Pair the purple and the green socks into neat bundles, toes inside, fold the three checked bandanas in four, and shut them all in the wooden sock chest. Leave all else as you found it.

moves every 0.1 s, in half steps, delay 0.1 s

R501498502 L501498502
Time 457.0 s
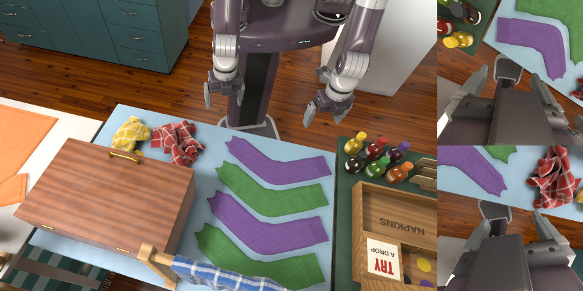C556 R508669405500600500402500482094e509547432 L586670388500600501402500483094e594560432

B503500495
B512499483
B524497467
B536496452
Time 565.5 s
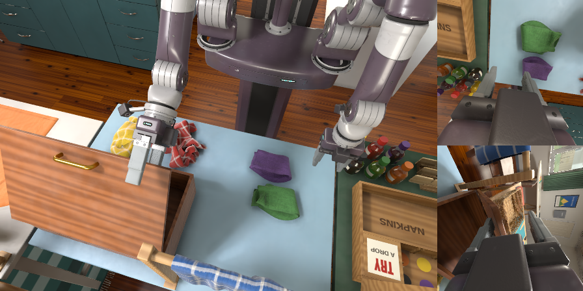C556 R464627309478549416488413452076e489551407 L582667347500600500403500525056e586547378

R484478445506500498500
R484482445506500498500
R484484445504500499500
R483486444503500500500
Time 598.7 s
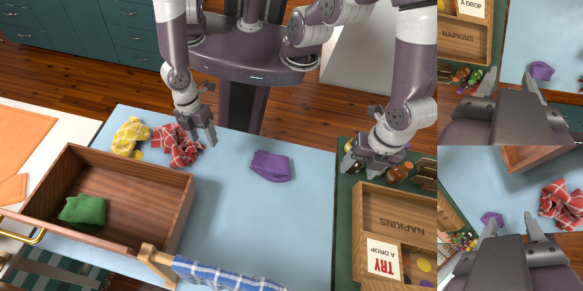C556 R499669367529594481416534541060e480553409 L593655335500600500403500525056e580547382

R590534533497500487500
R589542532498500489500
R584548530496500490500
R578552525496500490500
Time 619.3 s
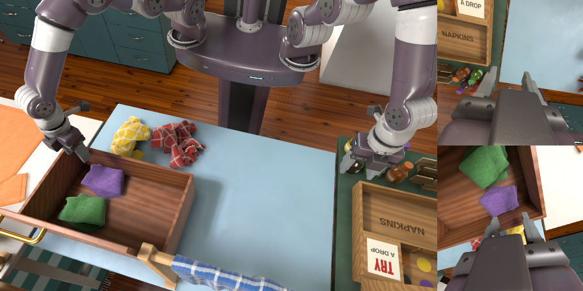C556 R402671357500600500409500541050e434567399 L593655335500600500403500525056e580547382

R557460559502490499500
R558480561502488499500
R561494564502488499500
R562496565502488499500
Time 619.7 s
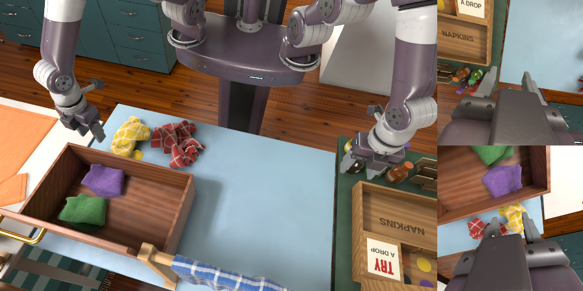C556 R414665370499600500406500534050e441555407 L593655335500600500403500525056e580547382

R565498568502488499500
R563498567502488499500
R550498552499492498500
R533498535500494497500
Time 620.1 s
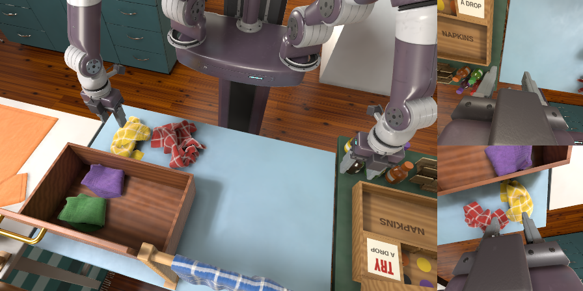C556 R426665382499600499403500526050e447548413 L593655335500600500403500525056e580547382

R516500518502498499500
hold
hold
R500498503
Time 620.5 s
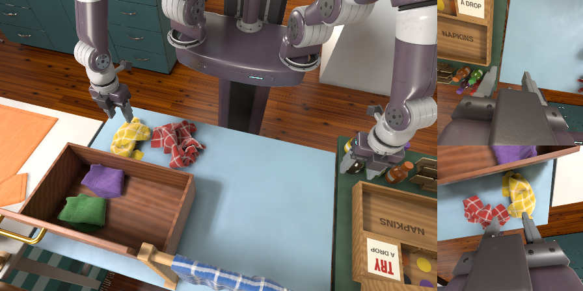C556 R428665384500600500403500525050e448547414 L593655335500600500403500525056e580547382

B500501500
B499510500
B498525500
B496539500
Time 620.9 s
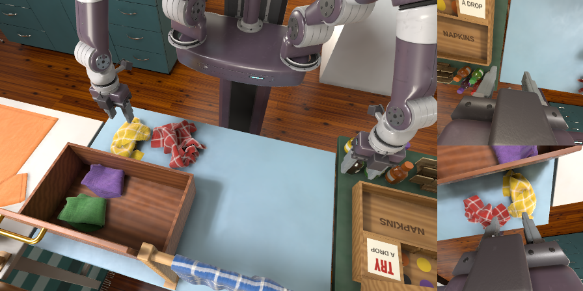C556 R431666384501600500403501525050e453547413 L596654335500600500403500525056e585547381

B496544500
B496540500
B497527500
hold
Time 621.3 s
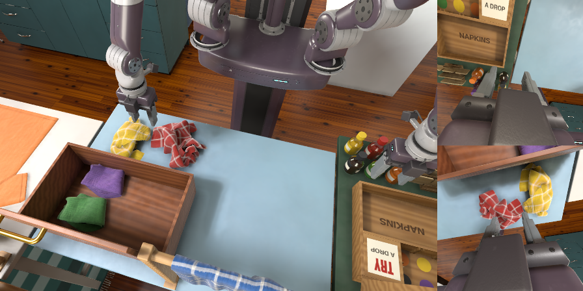C556 R450664381499600500403499525050e466547411 L615656332499600500403499525056e598547379

hold
hold
hold
hold
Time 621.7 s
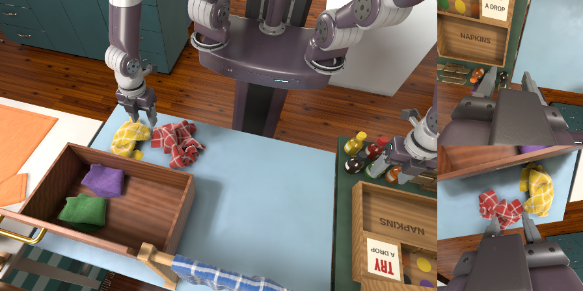C556 R447665382501600500403501525050e468547411 L612654332500600500403500525056e600547379

hold
hold
hold
hold
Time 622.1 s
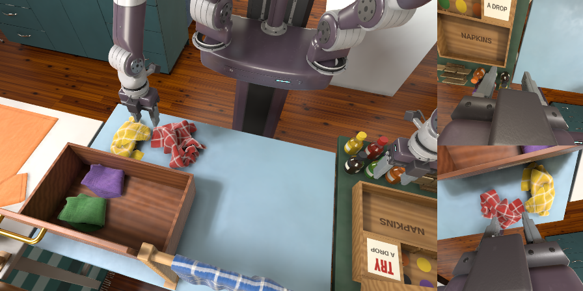C556 R449665381500600500403500525050e469547411 L614655332499600500403499525056e601547379

hold
R503494497497502503500 L497498500497498500494
R506490492493504504500 L493498495493494498500
R508484485488506508500 L485498492486488499500
